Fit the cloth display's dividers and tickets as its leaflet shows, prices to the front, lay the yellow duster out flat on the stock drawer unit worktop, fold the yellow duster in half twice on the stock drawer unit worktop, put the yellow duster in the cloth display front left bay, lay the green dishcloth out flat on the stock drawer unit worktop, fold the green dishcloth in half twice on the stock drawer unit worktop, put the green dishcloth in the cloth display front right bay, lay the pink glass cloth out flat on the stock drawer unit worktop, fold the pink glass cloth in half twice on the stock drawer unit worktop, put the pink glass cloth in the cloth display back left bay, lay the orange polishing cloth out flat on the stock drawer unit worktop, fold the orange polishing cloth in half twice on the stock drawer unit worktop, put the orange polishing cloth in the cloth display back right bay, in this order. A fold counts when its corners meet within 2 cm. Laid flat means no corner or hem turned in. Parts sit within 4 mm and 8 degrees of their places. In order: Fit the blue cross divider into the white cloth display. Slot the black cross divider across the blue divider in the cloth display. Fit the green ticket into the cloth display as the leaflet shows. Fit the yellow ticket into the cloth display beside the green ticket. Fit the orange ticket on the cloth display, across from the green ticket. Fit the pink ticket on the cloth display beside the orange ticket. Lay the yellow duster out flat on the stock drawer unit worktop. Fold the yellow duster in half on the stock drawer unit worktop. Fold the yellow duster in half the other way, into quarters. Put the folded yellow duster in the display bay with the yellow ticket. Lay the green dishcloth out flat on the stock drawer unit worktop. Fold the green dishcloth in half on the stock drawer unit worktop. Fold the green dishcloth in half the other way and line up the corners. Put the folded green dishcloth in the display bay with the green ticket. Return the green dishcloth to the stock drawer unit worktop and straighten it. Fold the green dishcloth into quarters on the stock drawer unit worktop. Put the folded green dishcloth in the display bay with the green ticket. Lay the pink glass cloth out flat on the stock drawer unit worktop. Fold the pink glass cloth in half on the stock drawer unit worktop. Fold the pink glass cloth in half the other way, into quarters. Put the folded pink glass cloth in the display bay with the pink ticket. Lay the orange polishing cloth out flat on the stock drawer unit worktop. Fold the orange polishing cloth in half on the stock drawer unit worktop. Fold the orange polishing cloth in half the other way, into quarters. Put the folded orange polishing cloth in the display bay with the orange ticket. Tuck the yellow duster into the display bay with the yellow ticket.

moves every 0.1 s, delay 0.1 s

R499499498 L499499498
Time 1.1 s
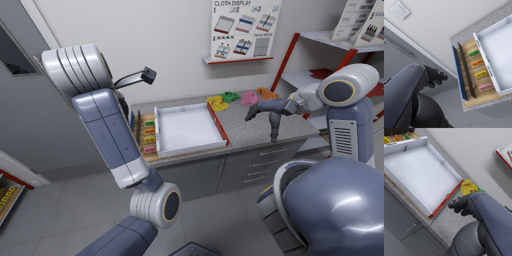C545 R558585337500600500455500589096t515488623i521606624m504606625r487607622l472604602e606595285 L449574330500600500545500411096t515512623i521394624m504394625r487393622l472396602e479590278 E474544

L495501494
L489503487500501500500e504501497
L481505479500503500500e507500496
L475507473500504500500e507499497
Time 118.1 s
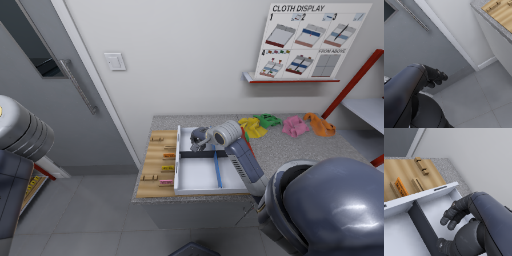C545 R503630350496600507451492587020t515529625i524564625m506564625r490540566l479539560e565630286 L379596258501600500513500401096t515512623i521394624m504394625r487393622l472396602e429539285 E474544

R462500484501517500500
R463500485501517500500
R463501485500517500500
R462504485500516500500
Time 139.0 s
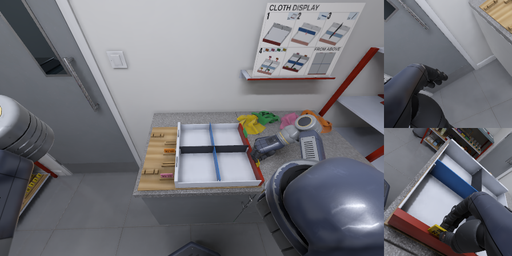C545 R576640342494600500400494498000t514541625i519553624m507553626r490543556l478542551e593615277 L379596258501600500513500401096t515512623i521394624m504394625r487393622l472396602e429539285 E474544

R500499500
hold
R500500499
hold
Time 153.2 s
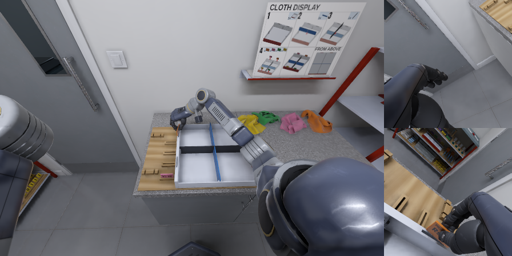C545 R481631383491599510400491498000t516541624i521554626m506552625r490543556l478542551e559603324 L379596258501600500513500401096t515512623i521394624m504394625r487393622l472396602e429539285 E474544

hold
hold
R499499499
hold
R500499499
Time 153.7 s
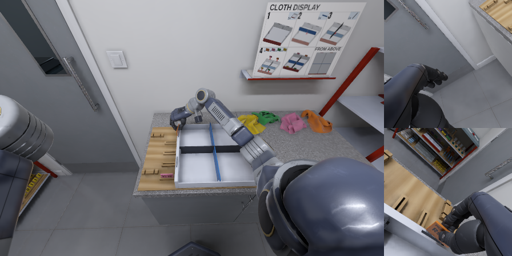C545 R481631383491599510400491498000t516541624i521554626m506552625r490543556l478542551e558603324 L379596258501600500513500401096t515512623i521394624m504394625r487393622l472396602e429539285 E474544

hold
hold
Rt499535481
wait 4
R501499499500497499500
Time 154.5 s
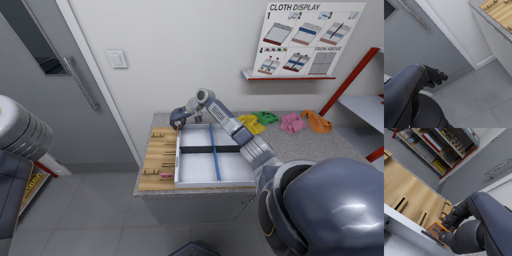C545 R481631383491599510400491498000t516541624i521554626m506552625r490543556l478542551e558603324 L379596258501600500513500401096t515512623i521394624m504394625r487393622l472396602e429539285 E474544

R501499499499494499500
R500500499499493499500
R500500499499493499500
R500499499499492499500t498535481
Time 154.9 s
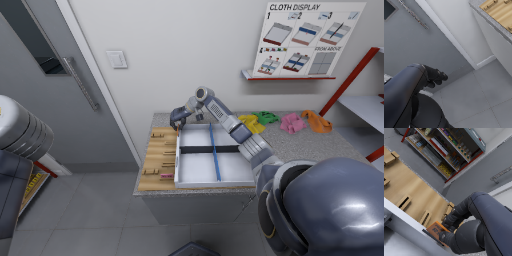C545 R481631383491599508401492489000t516541624i521554626m506552625r490543556l478542551e556600326 L379596258501600500513500401096t515512623i521394624m504394625r487393622l472396602e429539285 E474544

R501499499499493499500
R501499499499493499500
R500500498499493499500
R500500499499496499500
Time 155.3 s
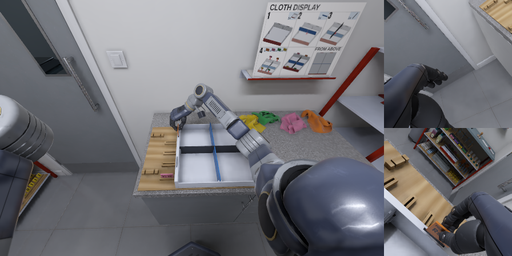C545 R481631383492600505402493479000t515541624i521554626m506552625r490543556l478542551e554598328 L379596258501600500513500401096t515512623i521394624m504394625r487393622l472396602e429539285 E474544

R501499499
hold
hold
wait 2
R500500498500501500500
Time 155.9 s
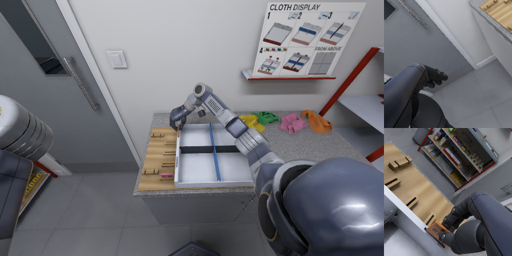C545 R481631383493600504403494477000t515541624i521554626m506552625r490543556l478542551e553597329 L379596258501600500513500401096t515512623i521394624m504394625r487393622l472396602e429539285 E474544

R500501498500502500500
R500501498
R501501498t497535481
R501501498
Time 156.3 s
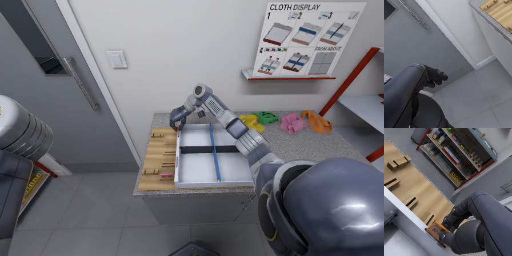C545 R481632383493600504402494479000t515541624i521554626m506552625r490543556l478542551e553598329 L379596258501600500513500401096t515512623i521394624m504394625r487393622l472396602e429539285 E474544

R501502498
hold
R500501498
hold
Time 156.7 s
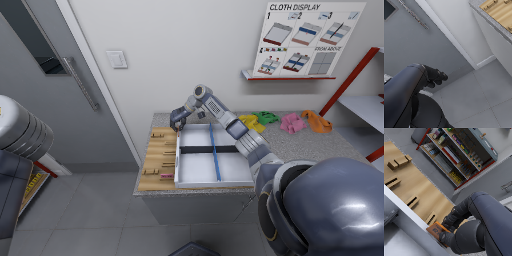C545 R481633382493600504402494479000t515540624i521554626m506552625r490543556l478542551e554598328 L379596258501600500513500401096t515512623i521394624m504394625r487393622l472396602e429539285 E474544

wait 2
R501500498500501500500
R502500498500503500500
R502500498500503500500
hold
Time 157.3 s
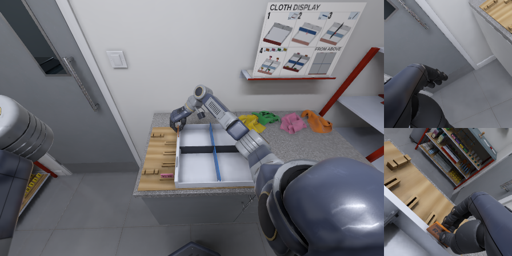C545 R481633382493600505402494482000t515541624i521554626m506552625r490543556l478542551e555599328 L379596258501600500513500401096t515512623i521394624m504394625r487393622l472396602e429539285 E474544

R501501499500501500500
R500502500499501500500
R500503500498500500500
R501503499497499500500
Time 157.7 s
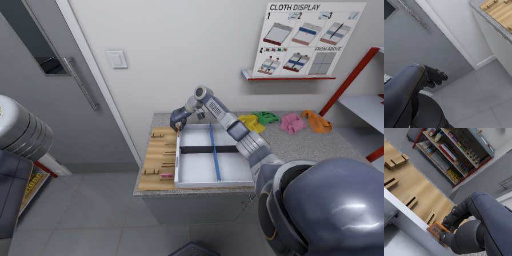C545 R481633383492600504402493483000t514541624i521554625m506552625r490543556l478542551e554599328 L379596258501600500513500401096t515512623i521394624m504394625r487393622l472396602e429539285 E474544

R501504499497500500500
R501504499497500500500
R501499499500500500500
R500496498500500500500
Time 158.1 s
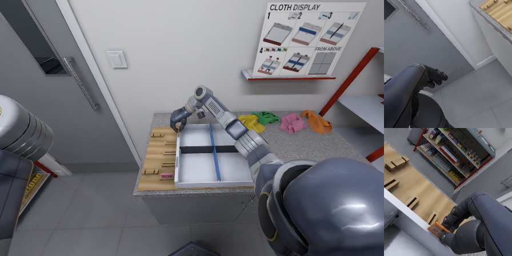C545 R481634383492600499402492483000t514541624i521554625m506552625r490543556l478542551e553598328 L379596258501600500513500401096t515512623i521394624m504394625r487393622l472396602e429539285 E474544

hold
hold
hold
hold
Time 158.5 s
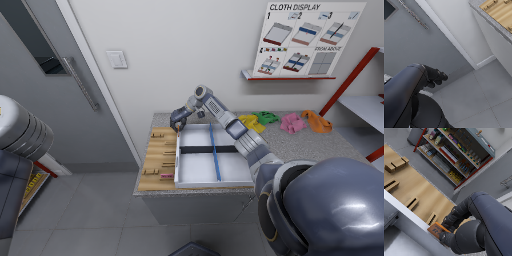C545 R481634382492600500402492483000t514540624i521554625m506552625r490543556l478542551e553598328 L379596258501600500513500401096t515512623i521394624m504394625r487393622l472396602e429539285 E474544

hold
R501500498498500499500
R501501499497500499500
R500502500497499500500
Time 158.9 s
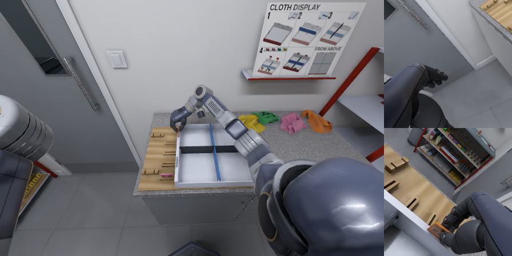C545 R481634382493600498402493483000t514540624i521554625m506552625r490543556l478542551e552597329 L379596258501600500513500401096t515512623i521394624m504394625r487393622l472396602e429539285 E474544

R501503499497499500500
R501503499497500500500
hold
R501503498498500500500
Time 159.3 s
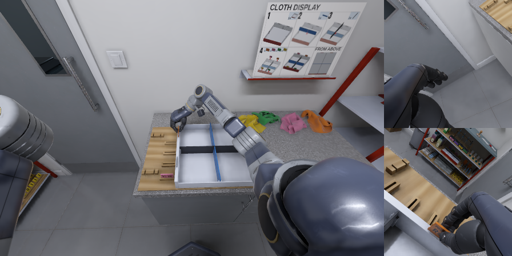C545 R481634383493600494402492483000t514540624i521554625m506552625r490543556l478542551e551596330 L379596258501600500513500401096t515512623i521394624m504394625r487393622l472396602e429539285 E474544

R501503498
R500503498498500499500
R500503498
R501502498
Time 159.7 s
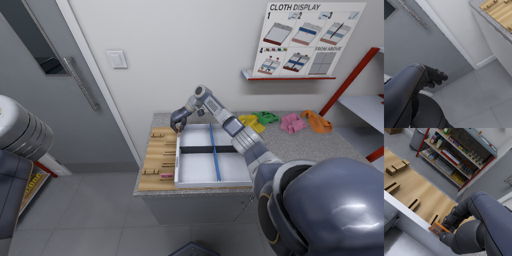C545 R481636383493599491402492484000t514540624i521554625m506552625r490543556l478542551e549596330 L379596258501600500513500401096t515512623i521394624m504394625r487393622l472396602e429539285 E474544

R501502498
hold
hold
hold
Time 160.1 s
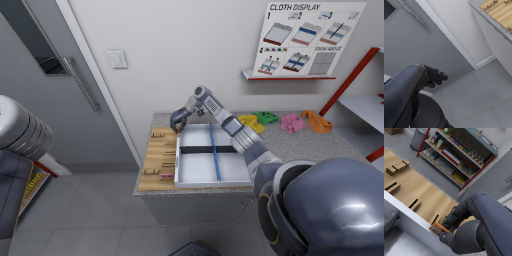C545 R481636383493599491402492484000t514540624i521554625m506552625r490543556l478542551e549596330 L379596258501600500513500401096t515512623i521394624m504394625r487393622l472396602e429539285 E474544

Rt498520491i500488495m499491495
Rt500502500i500499500m500499500
Rt500499500i499501500m500501500
Rt499498500i499503500m500503500
Rt499497499i499504499m500504499
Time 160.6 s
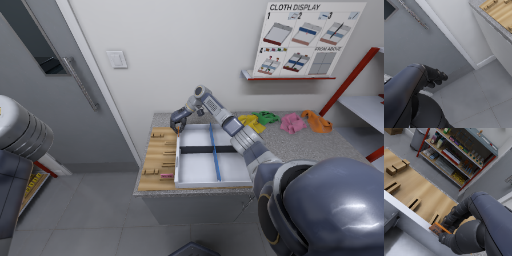C545 R481636383493599491402492484002t515538625i521555626m506554625r490543556l478542551e549596330 L379596258501600500513500401096t515512623i521394624m504394625r487393622l472396602e429539285 E474544

Rt500494500i500507500m500508500r500499502l500499501
Rt501492500i501508500m500509500r500497503l500499503
Ri502505500r500498506l501498506
Ri503502500r500499504
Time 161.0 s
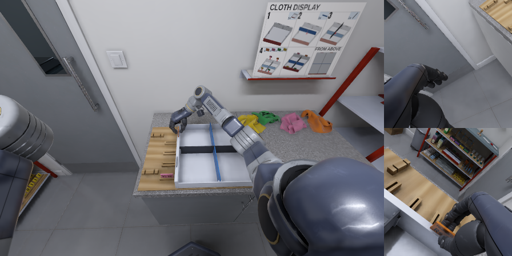C545 R481636383493599491402492484014t514533625i521562626m506561625r490542558l478541552e549596330 L379596258501600500513500401096t515512623i521394624m504394625r487393622l472396602e429539285 E474544

Rr500500503l500500502
Rr500500502l500500502
Rr500500502
Rr500500502
Rr500500502l500500502
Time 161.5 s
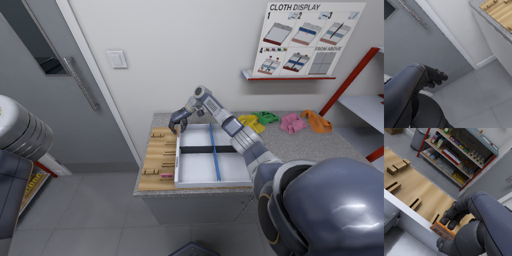C545 R481636383493599491402492484020t515529624i524564625m506564625r490540564l478539558e549596330 L379596258501600500513500401096t515512623i521394624m504394625r487393622l472396602e429539285 E474544

Rr500500502
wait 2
R501488499l501500500
R500478498
R499475494502504500500
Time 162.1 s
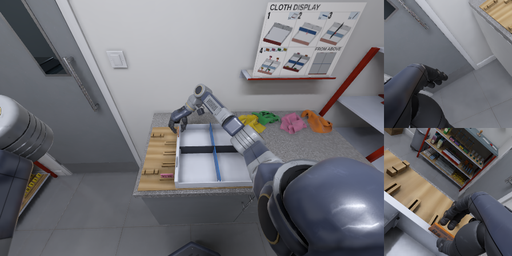C545 R481633383493599491402492484020t515529624i524564625m506564625r490540566l479539559e549596330 L379596258501600500513500401096t515512623i521394624m504394625r487393622l472396602e429539285 E474544

R498479489503508500500
R497487484503512500500
R496493481504515501500
R496497479503516501500e518519484
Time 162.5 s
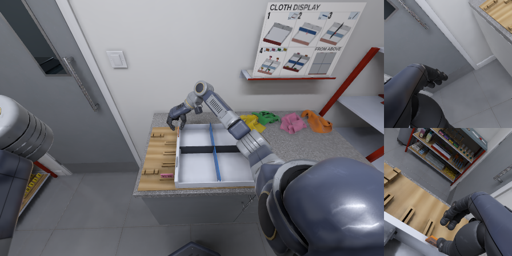C545 R480626377492600498400492500020t515529624i524564625m506564625r490540566l479539559e557601326 L379596258501600500513500401096t515512623i521394624m504394625r487393622l472396602e429539285 E474544

R497500479501516500500
R497501480500517500500
R496501481500517500500
R497501481500516500500
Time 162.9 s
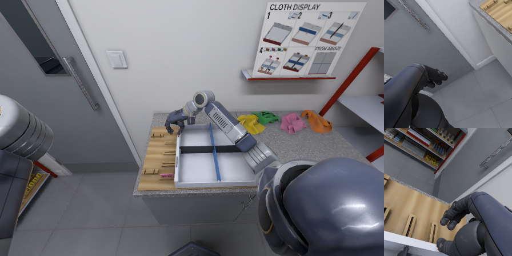C545 R478626369492600501404492526020t515529624i524564625m506564625r490540566l479539559e562608319 L379596258501600500513500401096t515512623i521394624m504394625r487393622l472396602e429539285 E474544

R497501480500516500500
R497500480500517500500
R496500480500517500500
R496500480500517500500
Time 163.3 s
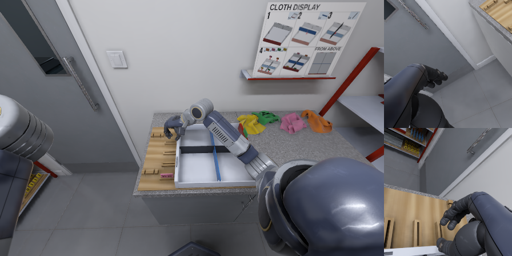C545 R477626361492600503413491549020t515529624i524564625m506564625r490540566l479539559e562615313 L379596258501600500513500401096t515512623i521394624m504394625r487393622l472396602e429539285 E474544

R496501480500516500500
R496501481500516499500e495507493
R497501481500517499500e493505495
R497501481500517500500
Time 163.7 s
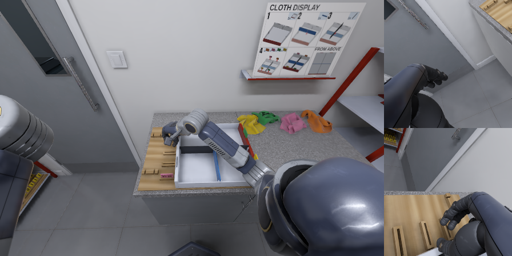C545 R475627353494600505429492569020t515529624i524564625m506564625r490540566l479539559e560619309 L379596258501600500513500401096t515512623i521394624m504394625r487393622l472396602e429539285 E474544

R496501480500516500500
R496501480500516500500
R497501480500517500500
R497501481500517500500
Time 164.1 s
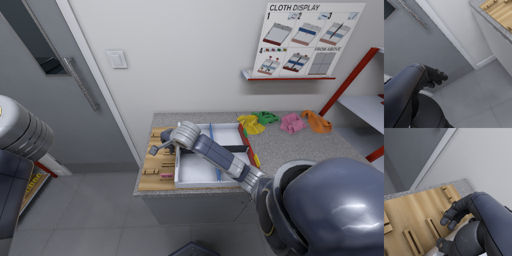C545 R474628346494600507446491583020t515529624i524564625m506564625r490540566l479539559e556622307 L379596258501600500513500401096t515512623i521394624m504394625r487393622l472396602e429539285 E474544

R496501481499516499500
R496501480500516499500
R497501480500517500500e482500504
R497505479500517500500
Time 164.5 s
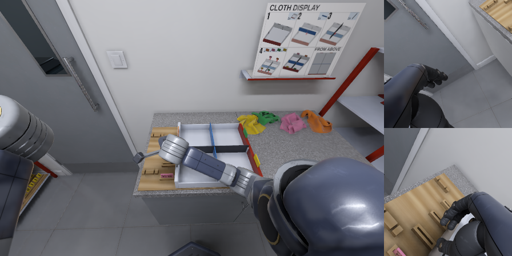C545 R472628336497600508472492596020t515529624i524564625m506564625r490540566l479539559e547623306 L379596258501600500513500401096t515512623i521394624m504394625r487393622l472396602e429539285 E474544

R496510479500516500500
R497521479500514500500
R498529481500511500500
R499528489
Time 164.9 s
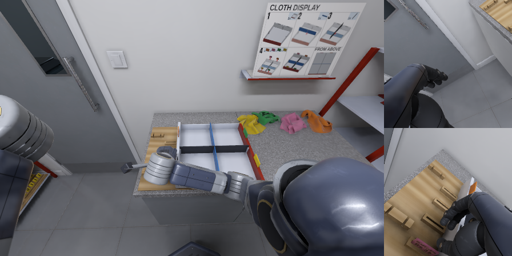C545 R471637328498600509493491599020t515529624i524564625m506564625r490540566l479539559e542627301 L379596258501600500513500401096t515512623i521394624m504394625r487393622l472396602e429539285 E474544

R500521497e506505491
R501511500500500500500
hold
hold
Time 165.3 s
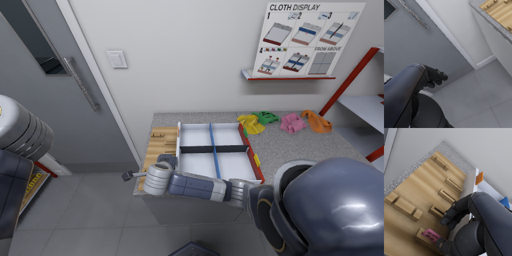C545 R471642327498600509494491599020t515529624i524564625m506564625r490540566l479539559e544628299 L379596258501600500513500401096t515512623i521394624m504394625r487393622l472396602e429539285 E474544

hold
R501500499
R502501499
R502503499
R501504499
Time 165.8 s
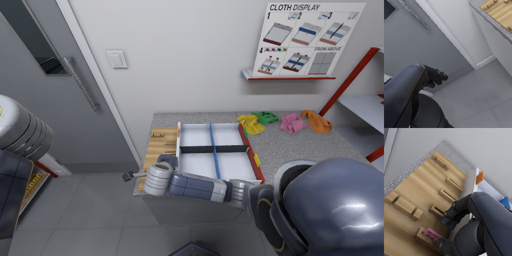C545 R471643327498600509494491599020t515529624i524564625m506564625r490540566l479539559e544629298 L379596258501600500513500401096t515512623i521394624m504394625r487393622l472396602e429539285 E474544

R501505499
R501505499t500501500
R501505499
R501505500i500499500m500499500
